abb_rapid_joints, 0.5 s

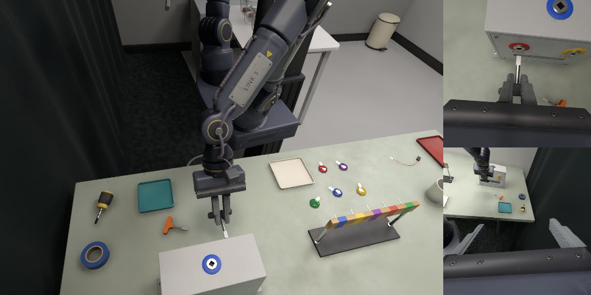R joints -30 -16 -7 112 30 52 97, 335 -45 399, 32 82 -48, 93 -17 33, 110. L joints 21 4 -16 119 -65 39 -87, 303 532 114, 6 51 -86, 99 -12 0, 11. Torso joints 500. Camera 440 788 686, -28 -61 -74, -93 35 6
T_ROB_R: MoveAbsJ [-30.2,-15.8,-6.5,111.8,30.0,52.4,96.9], vmax, fine, tool0;
T_ROB_R: g_MoveTo 110.0;
T_ROB_L: MoveAbsJ [21.5,4.0,-15.7,118.9,-65.3,38.6,-87.3], vmax, fine, tool0;
T_ROB_L: g_MoveTo 10.7;
Set_torso [500.3];

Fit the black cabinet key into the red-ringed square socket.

T_ROB_L: MoveAbsJ [22.4,4.6,-16.3,117.4,-64.2,37.8,-89.5], vmax, fine, tool0;
T_ROB_L: g_MoveTo 0.0;
